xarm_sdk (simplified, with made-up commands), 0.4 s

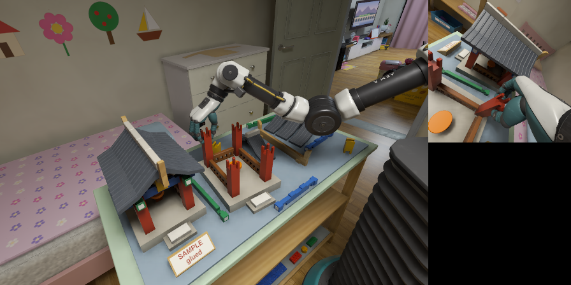R 650 -267 163, 0 1 -100, 84 54 1, 22, tips 15 26 124, 23 63 125, 6 64 125, -10 43 56, -22 42 51. Base. Camera 541 341 545, 11 -83 -55, -99 -8 -7
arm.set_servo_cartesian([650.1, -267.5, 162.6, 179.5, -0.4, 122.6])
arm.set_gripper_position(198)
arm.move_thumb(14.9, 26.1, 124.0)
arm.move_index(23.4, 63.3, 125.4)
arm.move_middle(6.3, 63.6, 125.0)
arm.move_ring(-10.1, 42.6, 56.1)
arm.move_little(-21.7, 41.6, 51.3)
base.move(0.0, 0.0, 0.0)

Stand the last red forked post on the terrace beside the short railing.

arm.set_servo_cartesian([649.9, -266.9, 150.8, 179.6, -0.5, 122.6])
arm.set_gripper_position(69)
arm.move_thumb(17.1, 46.5, 117.3)
arm.move_index(22.4, 53.0, 121.6)
arm.move_middle(5.4, 54.2, 121.7)
arm.move_ring(-10.6, 42.1, 56.4)
arm.move_little(-21.0, 40.9, 52.1)
